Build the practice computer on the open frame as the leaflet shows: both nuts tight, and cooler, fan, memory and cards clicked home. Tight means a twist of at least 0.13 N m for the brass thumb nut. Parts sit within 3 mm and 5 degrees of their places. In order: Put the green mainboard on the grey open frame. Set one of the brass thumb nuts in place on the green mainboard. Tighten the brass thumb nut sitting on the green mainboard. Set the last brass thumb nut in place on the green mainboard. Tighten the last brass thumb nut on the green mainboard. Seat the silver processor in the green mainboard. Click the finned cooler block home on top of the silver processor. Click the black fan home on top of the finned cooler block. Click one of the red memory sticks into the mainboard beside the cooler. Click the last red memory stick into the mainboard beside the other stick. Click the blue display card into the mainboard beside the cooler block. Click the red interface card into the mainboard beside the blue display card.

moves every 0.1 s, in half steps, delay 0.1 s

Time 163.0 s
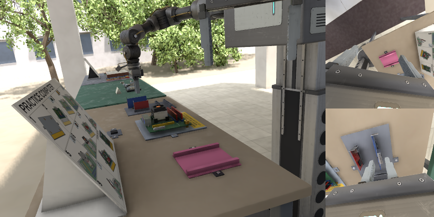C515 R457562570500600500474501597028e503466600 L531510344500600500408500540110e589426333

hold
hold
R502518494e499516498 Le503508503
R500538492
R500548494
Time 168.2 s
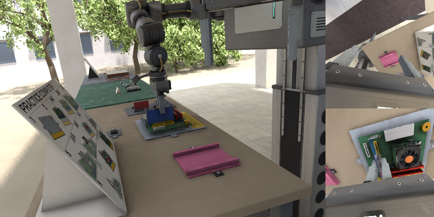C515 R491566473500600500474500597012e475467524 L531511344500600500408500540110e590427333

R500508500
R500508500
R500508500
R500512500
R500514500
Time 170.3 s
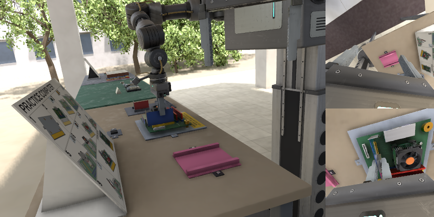C515 R491567474500600500474500597012e475468524 L531511344500600500408500540110e590427333

hold
R502498499
hold
hold
R502498499500500500510
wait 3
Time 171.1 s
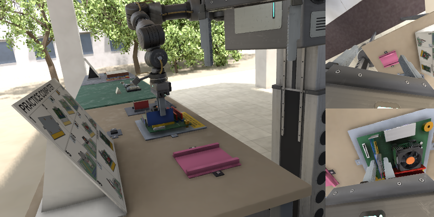C515 R491567473500600500474500596022e475468524 L531511344500600500408500540110e590427333

R498490501
R499474502
R500458500
R502448501
R495448515
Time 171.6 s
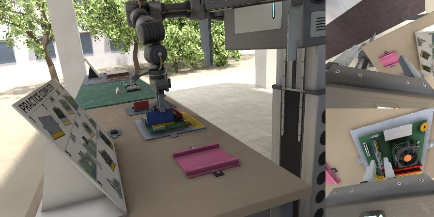C515 R491562474500600500474500596022e475464525 L531511344500600500408500540110e590427333

R487458538
R474472565
R465484592e505484597
R458492608e512488616
R458500613e519494614
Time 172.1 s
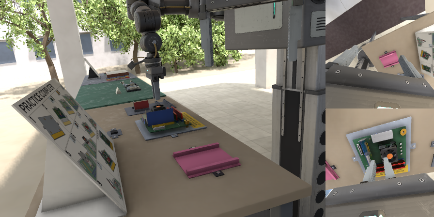C515 R486552486500600500474500596022e476457539 L531511344500600500408500540110e590427333

R458504613
R457506612
R458510615
R456512614
R457518612
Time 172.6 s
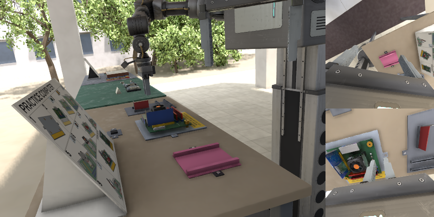C515 R474554518500600500474500596022e485459574 L531511344500600500408500540110e590427333

R457522612e543512579
R461526605e538512561
R464528594e534514554
R472532575e522516531
R482530547e512518516
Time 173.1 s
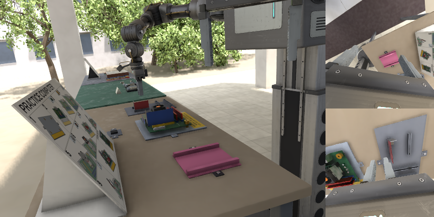C515 R464560543500600500474500596022e493462588 L531511344500600500408500540110e590427333

R491524522e507518512
hold
R500502500
R500500500
hold
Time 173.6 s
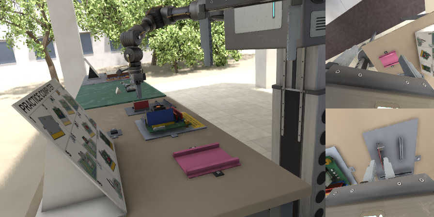C515 R462564549500600500474500596022e495465590 L531511344500600500408500540110e590427333

R500502500
R500518500
R500534500
R500542500
R500538500
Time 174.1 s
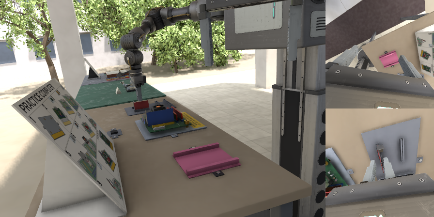C515 R462569549500600500474500596022e494467590 L531511344500600500408500540110e590427333

R500524500
hold
R502500501
R502498501500500500478
hold
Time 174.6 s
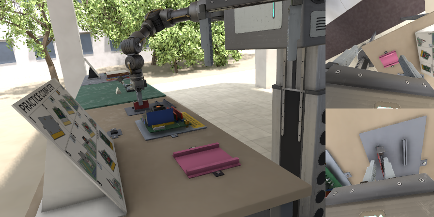C515 R462573549500600500474500597022e493469588 L531511344500600500408500540110e590427333

R500500500
hold
hold
hold
R500482500
R501462498
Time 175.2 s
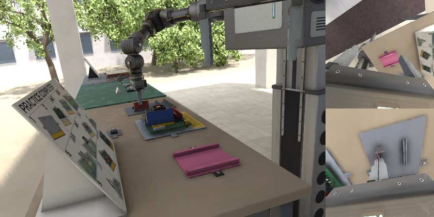C515 R462573549500600500474500596000e493469589 L531511344500600500408500540110e590427333

R503448490
R507448477
R516450444
R524452413e472472460
R529456394e461470441
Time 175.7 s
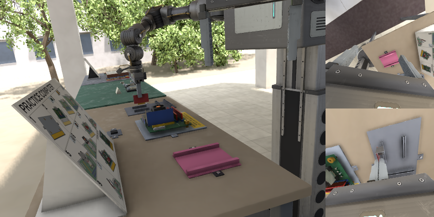C515 R463561544500600500474500597000e493464588 L531511344500600500408500540110e590427333

R533458382e455472420
R536464379e455476414
R536468377e457478400
R534472377e461478399
R534474377e466480388
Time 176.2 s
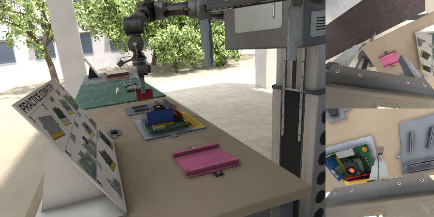C515 R472551514500600500474500597000e482458568 L531511344500600500408500540110e590427333

R534476377e473482386
R535480375e481472380
R537484375e491466374
R536488377e497480374
R532498393e503496390
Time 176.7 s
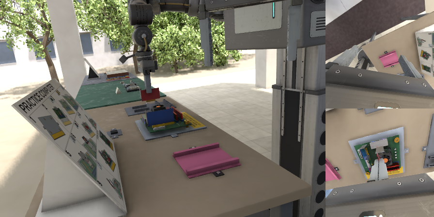C515 R481546482500600500474500596000e477451537 L531511344500600500408500540110e590427334

R525510409
R514530446
R507544475
R502564494
R500576500
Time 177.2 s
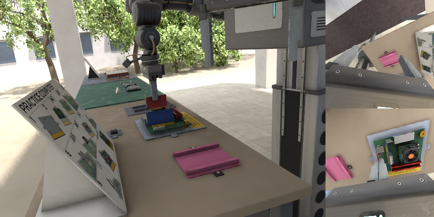C515 R486550463500600501474499597000e477454516 L531511344500600500408500540110e590427333

R499570502
R500550500
R500526500
hold
hold
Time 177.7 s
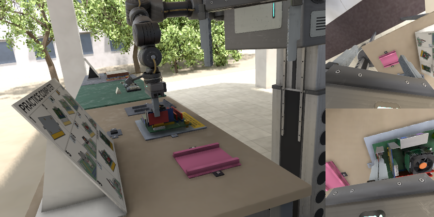C515 R486565463500600501474500597000e477466514 L531511344500600500408500540110e590427333

hold
hold
R500502500
R502506501
R502510501
R502512501
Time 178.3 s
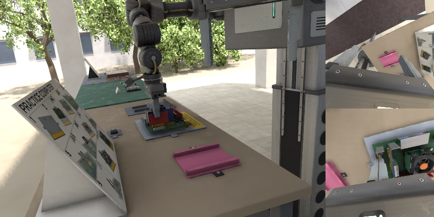C515 R486566463500600500474500597000e477466514 L531511344500600500408500540110e590427333

R500510500
R500510500
R500510500
R502508501
R502510501
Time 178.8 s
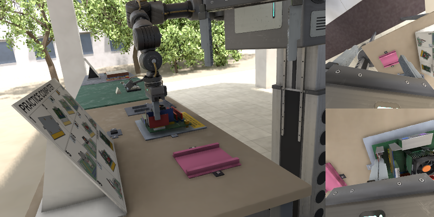C515 R486568463500600500474500596000e477468514 L531511344500600500408500540110e590427333

R502514501
R500518500
R500522500
R500524500
R502528501
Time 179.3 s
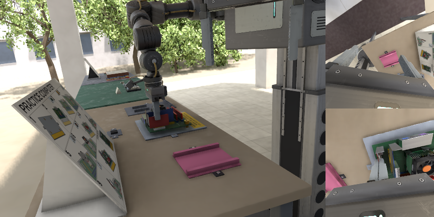C515 R486568463500600500474500596000e477468514 L531510344500600500408500540110e590427333

R502530501
R502534501
R500502500
hold
hold
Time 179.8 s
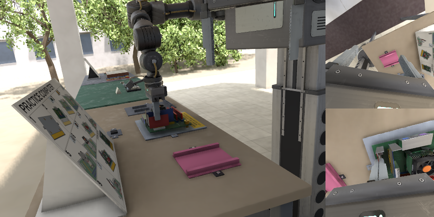C515 R486568463500600500474499596000e477468514 L532511344500600500408500540110e590427333

hold
hold
hold
R502500501
hold
